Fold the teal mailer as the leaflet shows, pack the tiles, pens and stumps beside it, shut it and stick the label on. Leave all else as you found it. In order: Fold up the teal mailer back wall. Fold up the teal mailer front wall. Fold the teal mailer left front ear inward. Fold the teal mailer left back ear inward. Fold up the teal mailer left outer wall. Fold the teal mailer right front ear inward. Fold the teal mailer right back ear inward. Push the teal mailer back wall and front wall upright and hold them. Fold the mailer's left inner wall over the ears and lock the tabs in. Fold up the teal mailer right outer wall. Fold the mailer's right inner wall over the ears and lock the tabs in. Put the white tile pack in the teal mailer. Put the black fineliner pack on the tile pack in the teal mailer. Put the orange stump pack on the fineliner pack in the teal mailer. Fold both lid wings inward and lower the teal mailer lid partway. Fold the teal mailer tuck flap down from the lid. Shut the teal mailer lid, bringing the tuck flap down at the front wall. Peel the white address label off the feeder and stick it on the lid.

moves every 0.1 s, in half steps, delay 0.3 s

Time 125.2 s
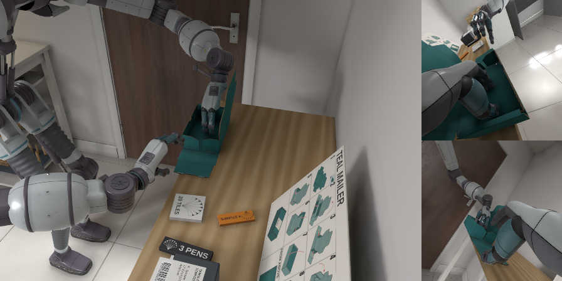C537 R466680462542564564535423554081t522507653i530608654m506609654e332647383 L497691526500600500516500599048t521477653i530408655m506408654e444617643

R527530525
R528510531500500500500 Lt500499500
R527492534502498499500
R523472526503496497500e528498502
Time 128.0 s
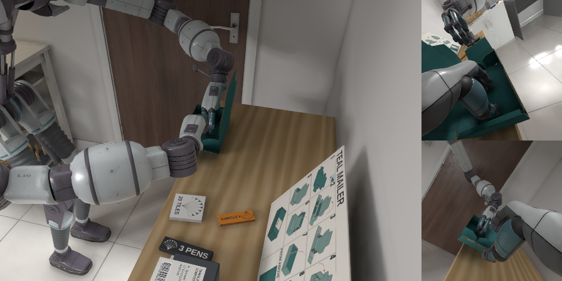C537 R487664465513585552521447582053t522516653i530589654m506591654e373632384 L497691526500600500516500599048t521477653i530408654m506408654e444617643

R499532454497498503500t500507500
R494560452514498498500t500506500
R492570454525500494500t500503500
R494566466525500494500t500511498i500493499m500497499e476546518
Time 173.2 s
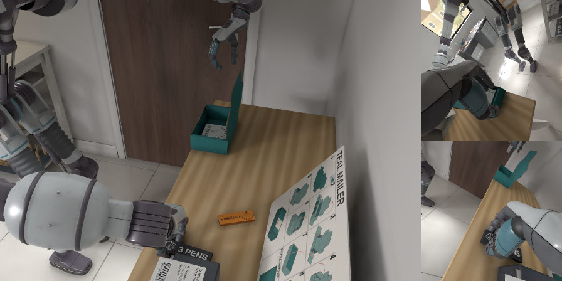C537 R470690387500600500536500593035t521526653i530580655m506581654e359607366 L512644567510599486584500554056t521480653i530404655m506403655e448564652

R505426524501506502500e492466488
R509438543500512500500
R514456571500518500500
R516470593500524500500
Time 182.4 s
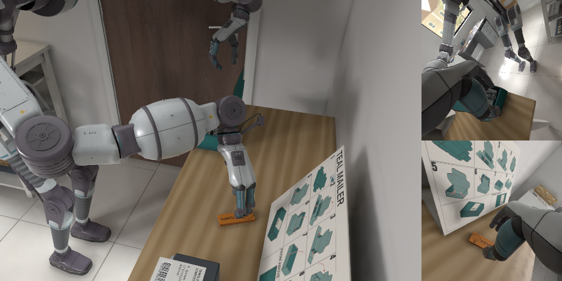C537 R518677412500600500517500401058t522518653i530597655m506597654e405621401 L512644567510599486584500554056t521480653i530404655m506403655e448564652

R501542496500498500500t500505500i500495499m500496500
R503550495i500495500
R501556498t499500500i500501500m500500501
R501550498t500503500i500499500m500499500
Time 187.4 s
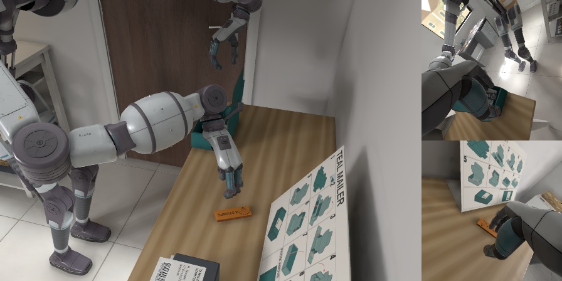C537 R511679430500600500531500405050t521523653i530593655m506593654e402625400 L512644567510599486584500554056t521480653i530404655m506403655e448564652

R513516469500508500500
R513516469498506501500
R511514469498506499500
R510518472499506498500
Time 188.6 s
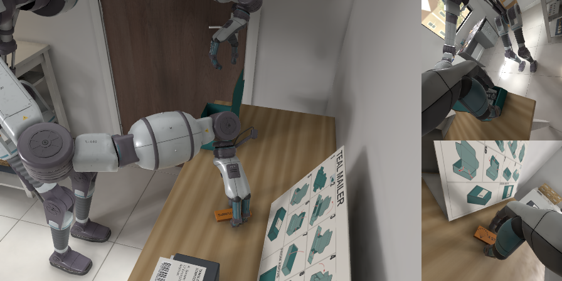C537 R516691415500600500520500402049t521523653i530593655m506593654e403627403 L512644567510598486584500554056t521480653i530404655m506403655e448564652

hold
Rm500495500
Rt500505500i500494500m500495500
Rt500505500m500495500
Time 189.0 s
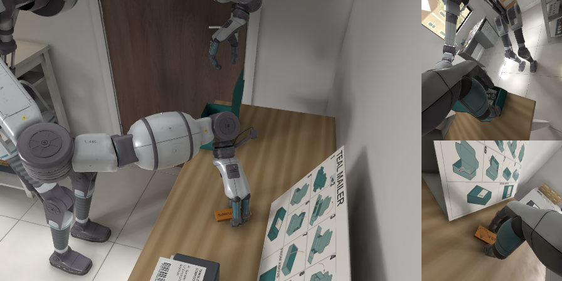C537 R516691416501600500520500402046t521525653i530592655m506590654e403627403 L512644568510598486584500554056t521480653i530404655m506403655e448564652

Rt500505500i500494500m500495500
Rt500506500i500493500m500495500
Ri500493500m500495500
Rt500501499i500492499m500500499
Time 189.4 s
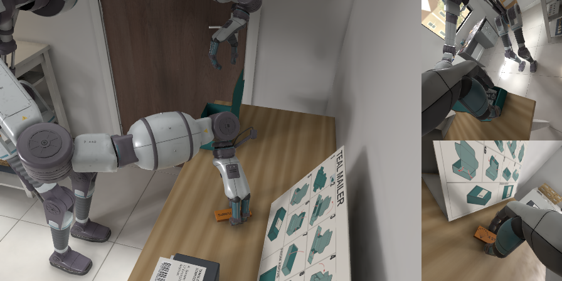C537 R516691415501600500520500402039t521528654i530589655m506584654e403627403 L512644568510598486584500554056t521480653i530404655m506403655e448564652

Rt500501499i500491499m500501499
Ri500492499
hold
Rt500505499i500496499m500499500
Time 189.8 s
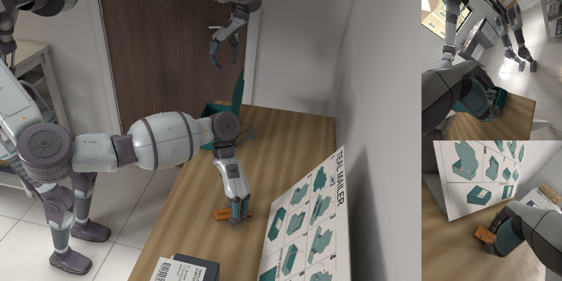C537 R516691415501600500520500402034t522529654i530584655m506582654e403627403 L512644568510598486584500554056t521480653i530404655m506403655e448564652

Rt501512498i500492498m500497500
Rt501519496i499488496m500495498
Ri499487496m500495498
Rt501517496i500486496m500494498
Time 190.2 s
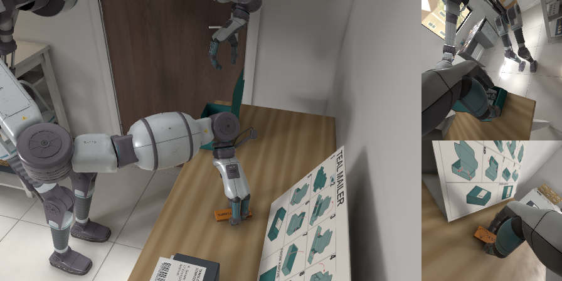C537 R516691415501600499520499402032t522530653i530583655m506582654e403627403 L512643567510598486584500554056t521480653i530404655m506403655e448564652

hold
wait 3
R499502502
R499492502
R501470502
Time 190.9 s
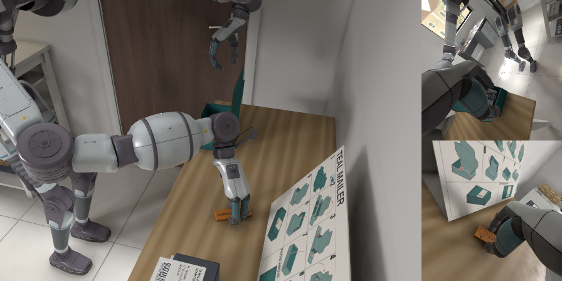C537 R516691415501600500520499402030t522531653i530581655m505581654e403627403 L512643568510598486584500554056t521480653i530404655m506403655e448564652

R501448502
R497436509500498500500
R490438522500494500500e502476485
R481448546500490500500
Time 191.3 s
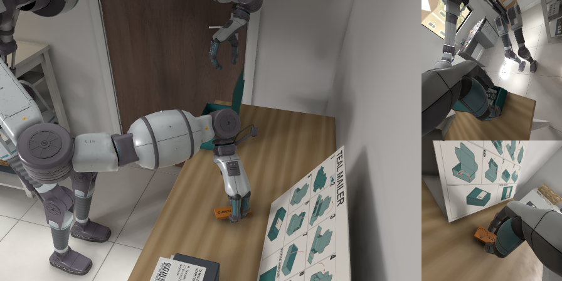C537 R516686416500600500520500402030t521531653i531581655m505581654e403625402 L512643567510598486584500554056t521480653i530404655m506403655e448564652

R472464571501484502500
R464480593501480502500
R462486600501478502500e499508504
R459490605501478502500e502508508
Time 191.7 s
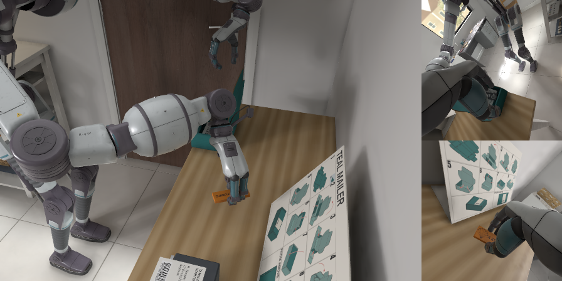C537 R512675425501600500527500404030t521531653i531581655m505581654e402623399 L512643567510599486584500554056t521480653i530404655m506403655e448564652

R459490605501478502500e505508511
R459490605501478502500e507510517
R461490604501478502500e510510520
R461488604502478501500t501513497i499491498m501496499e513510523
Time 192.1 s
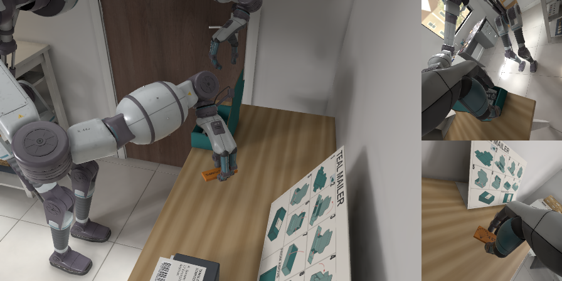C537 R504672446501600499542499409030t521531653i531581655m505581654e403624400 L512643567510598486584500554056t521480653i530404655m506403655e448564652

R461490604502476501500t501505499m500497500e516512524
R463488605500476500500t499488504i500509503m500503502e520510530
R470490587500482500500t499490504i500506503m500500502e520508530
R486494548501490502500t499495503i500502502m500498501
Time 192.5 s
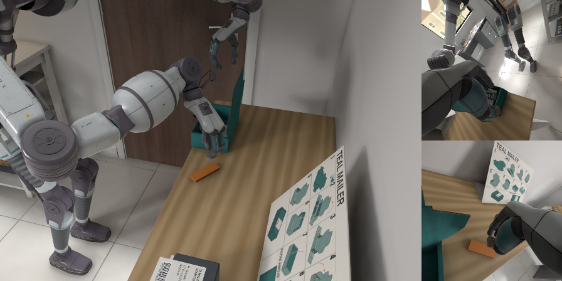C537 R496669467500600500556500417003t523549649i529568651m506575652e405627405 L512644567510599486584500554056t521480653i530404655m506403655e448564652

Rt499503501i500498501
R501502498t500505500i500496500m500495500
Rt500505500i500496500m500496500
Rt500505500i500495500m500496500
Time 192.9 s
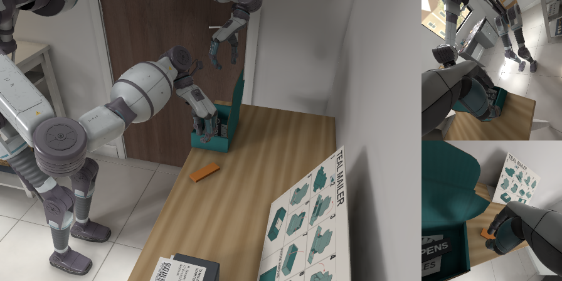C537 R492668479500600499563499423014t522540653i530573654m506575654e408628409 L512644568510598486584500554056t521480653i530404655m506403655e448564652

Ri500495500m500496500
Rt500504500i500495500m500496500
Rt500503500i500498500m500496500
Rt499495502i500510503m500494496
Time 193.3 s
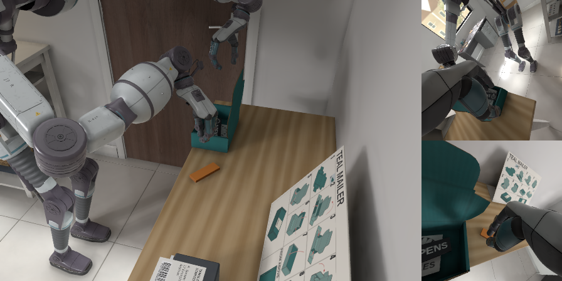C537 R492668479500600500563500422001t522547653i530567655m506569654e408628409 L512643567510598486584500554056t521480653i530404655m506403655e448564652

Rt499478504i498531505m501485480
Rt500459503i496548502m502484457
Rt502455499i495547496m502493449
Rt502467497i494529495
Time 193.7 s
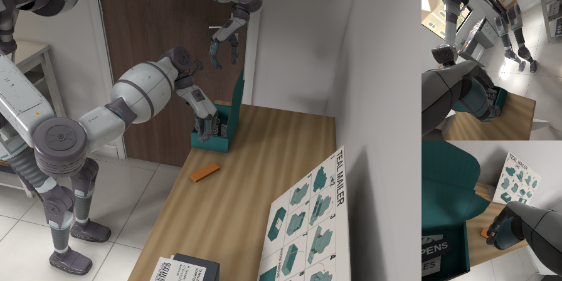C537 R492668479500600500563500422002t521545654i530572657m506563651e408628409 L512644567510598486584500554056t521480653i530404655m506403655e448564652

Rt500475495i496519495
Rm500502495
Rm500502496
hold
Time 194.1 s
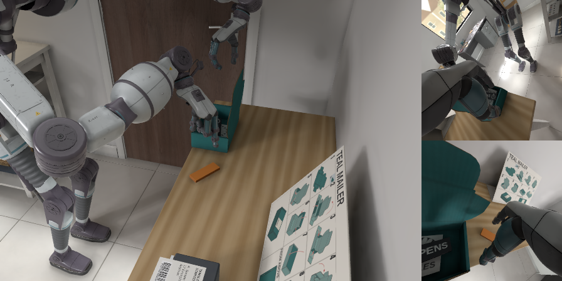C537 R492668479500600500563500422073t522495654i523623655m509552597e408628409 L512644567510598486584500554056t521480653i530404655m506403655e448564652

Rt500502501i499498501
R499502498t500506501i499494501
R501506496t500509501i499491501
R501510491t500511501i500490501
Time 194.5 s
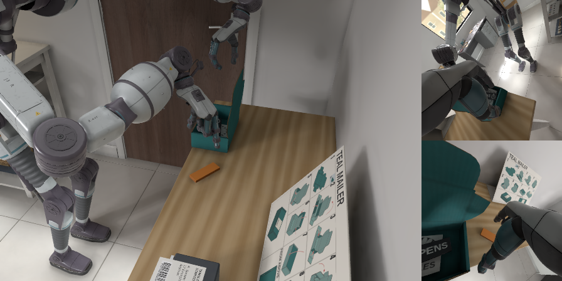C537 R492668479500600500563500422084t522487652i522628653m508554593e408628409 L512644567510599486584500554056t521480653i530404655m506403655e448564652

R502514487t500510500i500490500
R501516483i500490500
R501516483i500490499
R501516483t499501498i500490494
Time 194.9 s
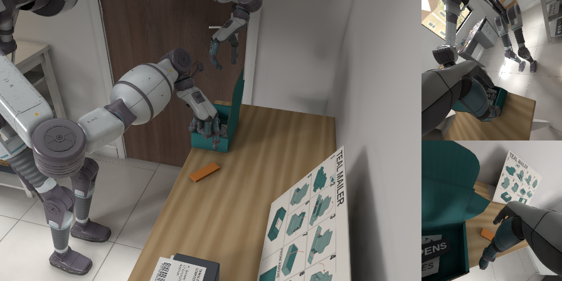C537 R493670477500600500563500422065t522499655i521615655m509554593e407628408 L512644567510598486584500554056t521480653i530404655m506403655e448564652

R502516485t499505500i501489489
R502518485t500509500i502490485
R502516485t501509498i502495490
R501516483500498500500t501510492i502497492
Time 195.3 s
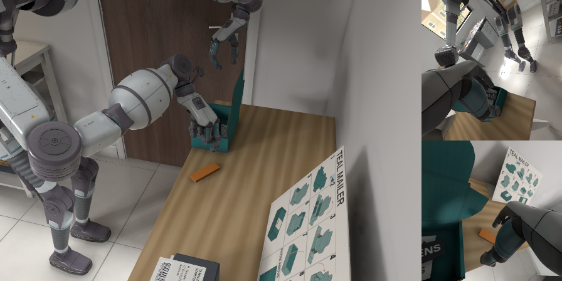C537 R493673474500600500563500422053t521504653i522600649m509554593e404629406 L512644567510598486584500554056t521480653i530404655m506403655e448564652

R503516482t502511484i501497495
R503516482t502511482
R502516485t501504491i500499499
R502516485t500503496e493498490
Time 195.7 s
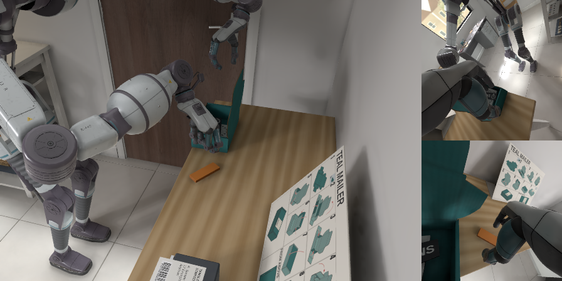C537 R493676471500600500564500423038t523515649i524593637m509554593e403630405 L512644567510598486584500554056t521480653i530404655m506403655e448564652

R501518483t499501503i500497500m500500499e493498490
R503516482t500500498i500500501m500499500e491500490
R501516483t500500499i500499500m500499500e489502493
R502516485t501501497i500502500m500500501e489502493
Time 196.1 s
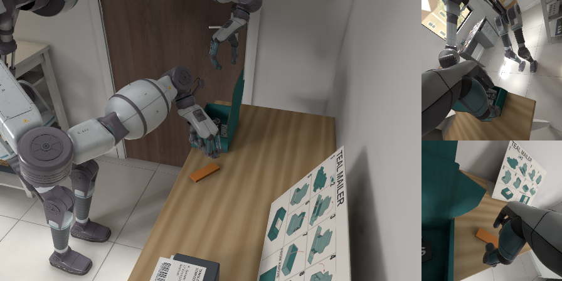C537 R494680467500600500564500423029t524524636i525591635m509554593e400630402 L512644567510599486584500554056t521480653i530404655m506403655e448564652

R502518485i500501500
R502518485
R502514485
R501510489
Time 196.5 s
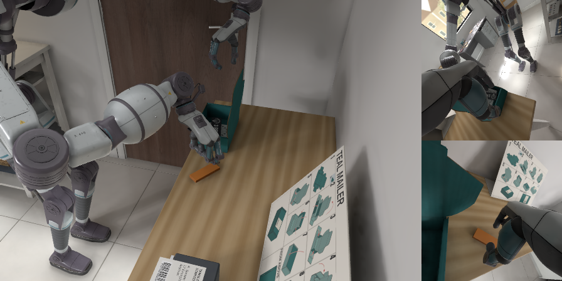C537 R494684464500600500564500423028t524525634i525591635m509554593e398630401 L512644567510599486584500554056t521480653i530404655m506403655e448564652

R500506494
hold
hold
R500500500
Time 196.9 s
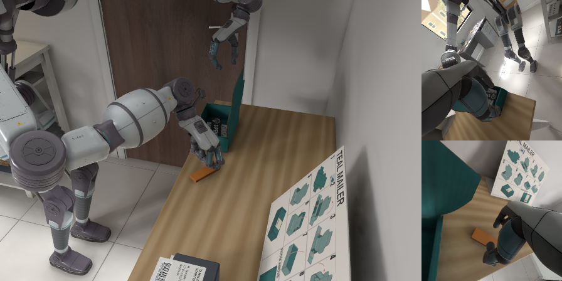C537 R494686461500600500564500423028t524525634i525592635m509554593e397631400 L512644567510599486584500554056t521480653i530404655m506403655e448564652

R499506498
R498512499499500498500
R495520497
R495524497498500499500
R494528495498502499500
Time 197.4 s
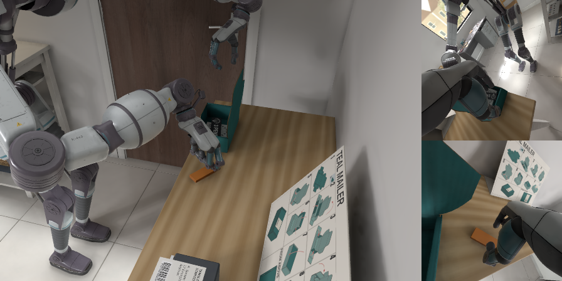C537 R494687461500600500564500423028t524525634i525592635m509554593e396631400 L512644567510599486584500554056t521480653i530404655m506403655e448564652

R496530499e496508501
R498526499499500498500
R501520498
R500514500
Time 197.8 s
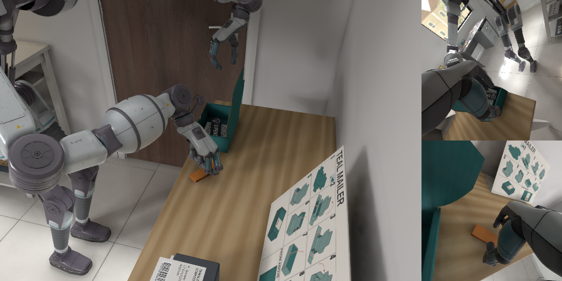C537 R493693460501600499563498422028t524525634i525592635m509554593e395633400 L512644567510599486584500554056t521480653i530404655m506403655e448564652

R500510500
hold
hold
Rt500502500i500498500
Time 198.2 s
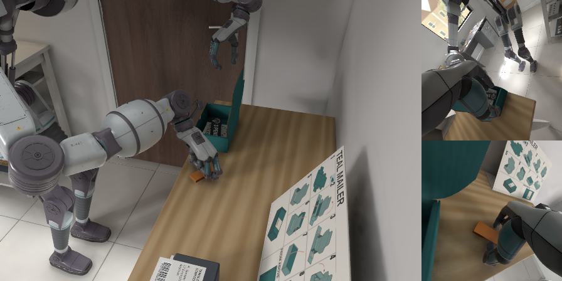C537 R493696460502600498563498423028t524525634i525592635m509554593e395634401 L512643567510598486584500554056t521480653i530404655m506403655e448564652

Rt500505500i501495500
Rt500505500
Rt500504500i501495500
Rt500503500i500495500
Ri500495500
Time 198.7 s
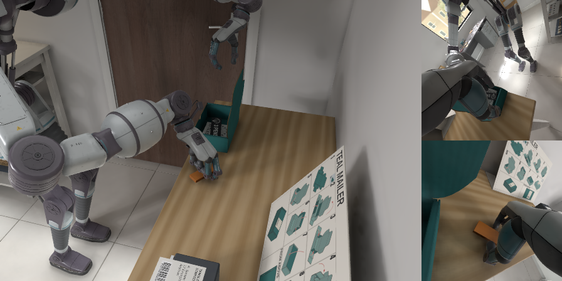C537 R493696460502600498563498423022t524529634i525587635m509554593e394634401 L512644567510599486584500554056t521480653i530404655m506403655e448564652

Rt500499500i500499500
Rt500499499i500499499m500500498
Rt500501499i500498499m500499496
Rt500502499
Rt500504499i500496499m500500496
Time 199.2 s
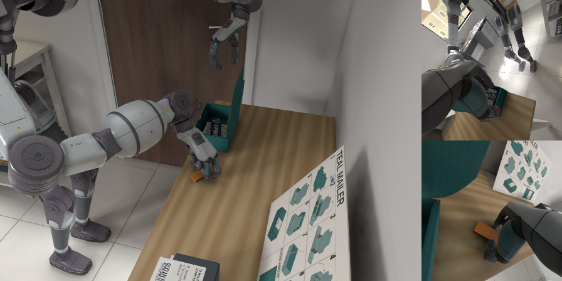C537 R493696460502600498563498423018t524530634i525584636m509554593e394634401 L512644567510599486584500554056t521480653i530404655m506403655e448564652

Rm500500496
Ri501496499m500500496
Rm500500496
Rm500500496
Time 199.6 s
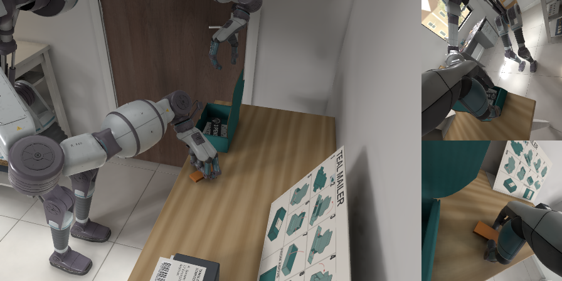C537 R493696460502600498563498423017t524531633i526583635m509554588e394634401 L512644567510599486584500554056t521480653i530404655m506403655e448564652

hold
Rm500501497
hold
hold
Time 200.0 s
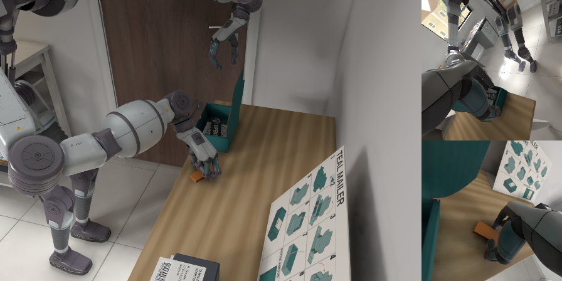C537 R493696460502600498563498423016t524532633i526583635m509554583e394634401 L512644567510599486584500554056t521480653i530404655m506403655e448564652

R500502500
R500504500
R500506500
R500508500
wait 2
R500500500
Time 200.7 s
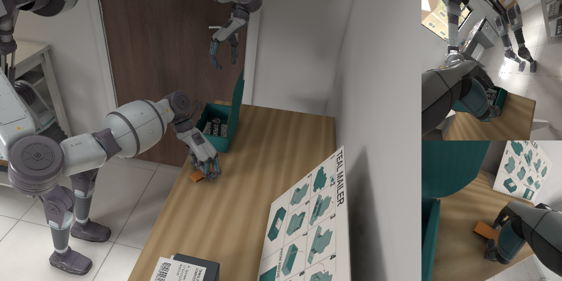C537 R493697460502600498563498423017t524532633i526583635m509555581e394635401 L512643567510598486584500554056t521480653i530404655m506403655e448564652

R500494500
R500490500
R500484500
R500480500
R500480500
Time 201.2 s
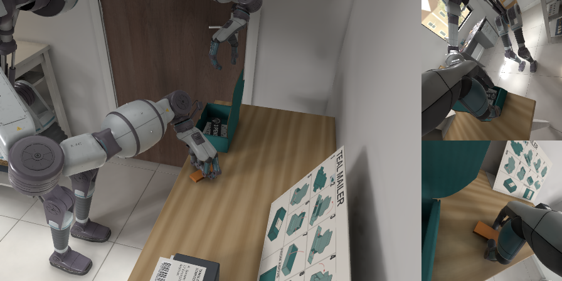C537 R493696460502600498563498423017t524532633i526583635m509555581e394635400 L512644567510599486584500554056t521480653i530404655m506403655e448564652

R500478500
R500476500e507486496
R502474499e507484496
R500474500e505486496
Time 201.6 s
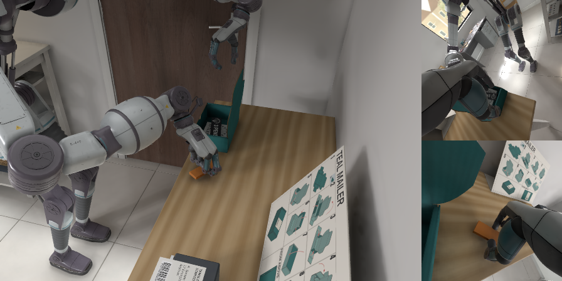C537 R493692460502600498563498423017t524532633i526583635m509555581e395634400 L512643567510598486584500554056t521480653i530404655m506403655e448564652

R498484501
hold
hold
R502500499
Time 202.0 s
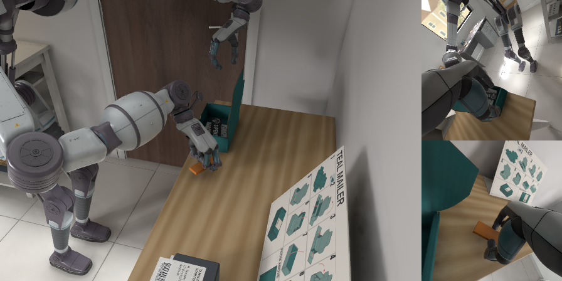C537 R493687460502600498563498423017t524532633i526583635m509555581e396631399 L512644567510599486584500554056t521480653i530404655m506403655e448564652

hold
hold
R497492503500496500500
R495484506500490500500
R493472511500480500500
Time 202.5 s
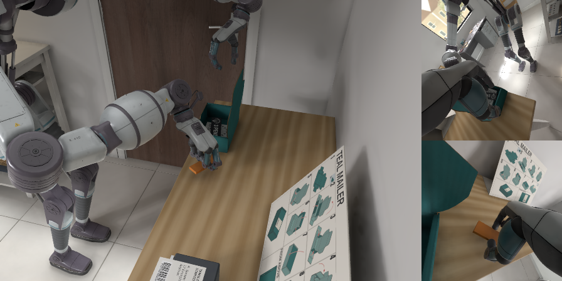C537 R493687460502600498563498423017t524532633i526583635m509555581e396631399 L512644567510599486584500554056t521480653i530404655m506403655e448564652

R488464516500472500500
R488462521500468500500
R489470526500466500500
R492478534500464500500e499478482
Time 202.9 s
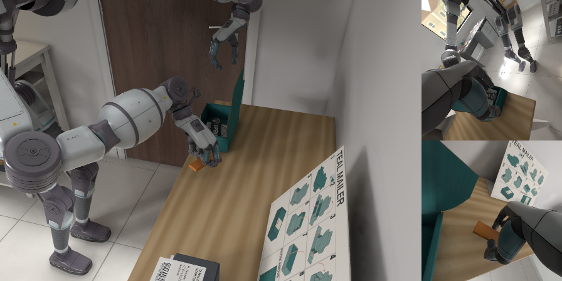C537 R492683462502600498571498430017t524532633i526583635m509555581e395628396 L512644567510598486584500554056t521480653i530404655m506403655e448564652

R495484539500464500500e502480485
R496488543502464499500t500502500i500495499e501484491
R497490545502464501500
R497490545502464501500
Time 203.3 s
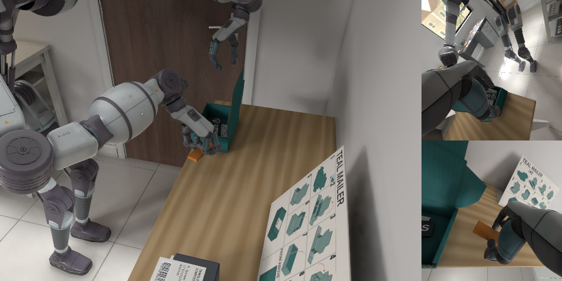C537 R490677468502600498586497449016t524532633i526583635m509555581e394624392 L512644567510599486584500554056t521480653i530404655m506403655e448564652

R499494544500464500500
R503494545502464499500
R510496547502464499500
R517496549502466499500e519486509
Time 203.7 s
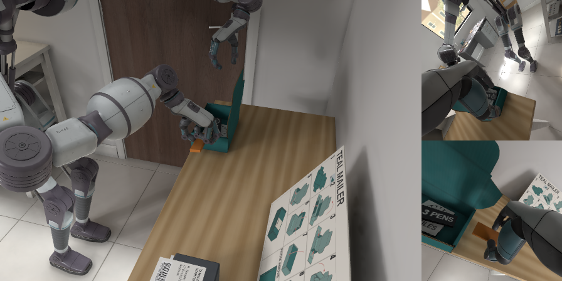C537 R489674477502600499596498473017t524532634i526582635m509555581e395622392 L512644567510599486584500554056t521480653i530404655m506403655e448564652

R520498550502466499500e524484511
R522500550500464500500
R519502549500464500500
R520498550502464499500
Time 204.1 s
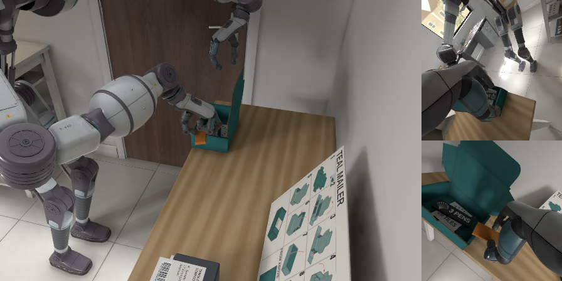C537 R492674487503600499600497498017t524531634i526582635m509555581e399619394 L512643567510599486584500554056t521480653i530404655m506403655e448564652

R520500550502466501500
R522504550502466501500
R522504552502466499500e532484524
R524506551502468499500
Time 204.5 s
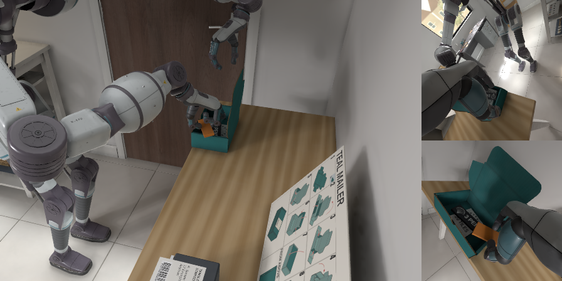C537 R496674498502600500597498524017t524531634i526582635m509555581e404617398 L512644567510599486584500554056t521480653i530404655m506403655e448564652

R524508551500468500500
R525510549500470500500
R523510547502472499500
R517508536502480499500
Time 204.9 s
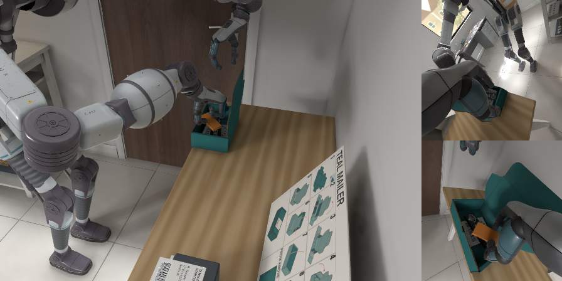C537 R501675509502600501589498546017t524531634i526582635m509555581e411614404 L512644567510599486584500554056t521480653i530404655m506403655e448564652

R511506522500488500500
R505502511500494500500
hold
R500500500502500499500
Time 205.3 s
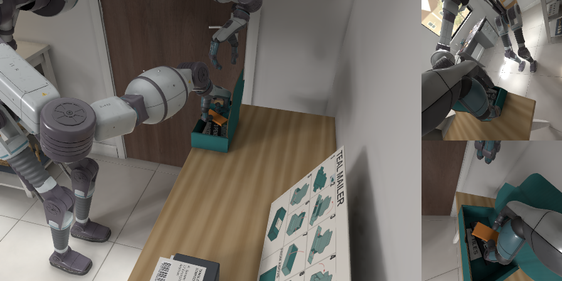C537 R505677517502600501580498560017t524531634i526582635m509555581e416614409 L512644568510599486584500554056t521480653i530404655m506403655e448564652

hold
hold
R500508500
R500518500
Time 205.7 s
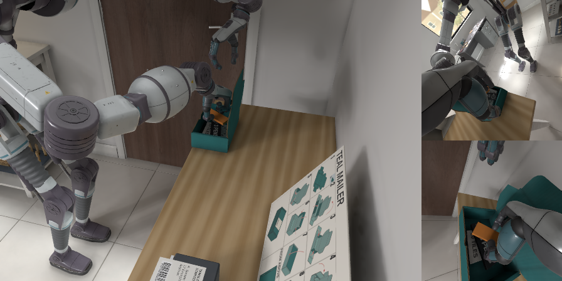C537 R506677518502600502578498562017t524531634i526582635m509555581e417614410 L512644567510599486584500554056t521480653i530404655m506403655e448564652

R502530499e499508504
R502538499t501503498
R502540499
R500538500
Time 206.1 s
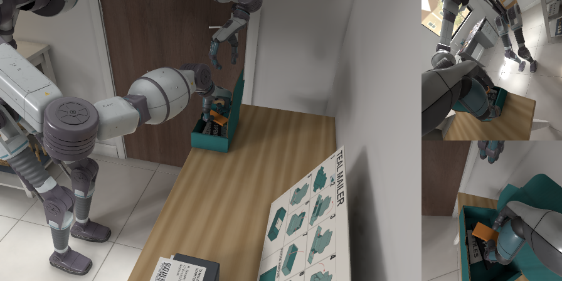C537 R505679518502600502578497562017t524531634i526582635m509555581e416615410 L512644567510599486584500554056t521480653i530404655m506403655e448564652

R500526500
R500516500i500497499
Rt500501500i500499500
Rt500499501i500500499
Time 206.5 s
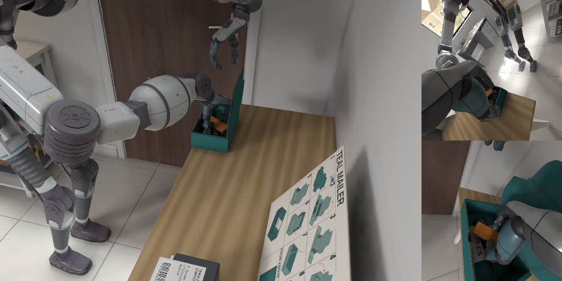C537 R506687518502600502578498562016t525532634i526582635m509555581e416619412 L512644567510599486584500554056t521480653i530404655m506403655e448564652

Ri500501500
Rt500498500
Ri500501500
Rt500496500i500503500
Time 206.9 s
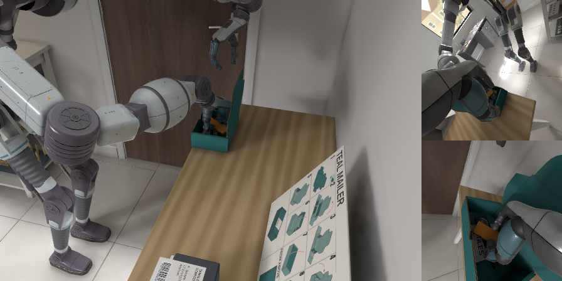C537 R506688518502600502578497562017t525531634i526583635m509555581e415619412 L512644567510599486584500554056t521480653i530404655m506403655e448564652

Rt500493500i499508500m500500504
Rt499494500i499508499m500500507
Rt499498499m500500508
Rm500500507
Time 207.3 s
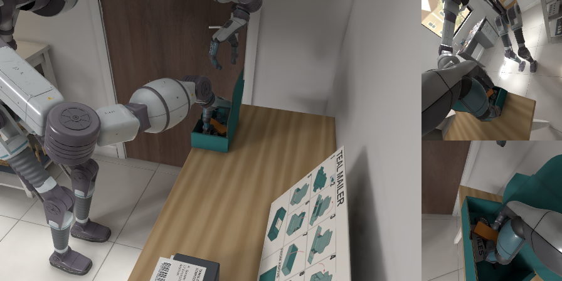C537 R506688518502600502578497562022t525528634i525585636m509555581e415619412 L512644567510599486584500554056t521480653i530404655m506403655e448564652

Rm500500505
Ri500499501
hold
Rm500500501
